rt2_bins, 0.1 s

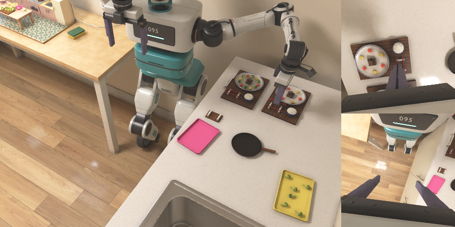R 373 4 278, 0 0 -100, 0 100 0, 128. L 184 587 47, 0 0 -100, 99 -16 0, 3. Base. Camera 1239 559 991, -63 -27 -73, -40 92 0

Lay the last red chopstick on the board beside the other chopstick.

0 128 128 128 128 128 128 0 128 128 127 128 128 128 246 128 128 128
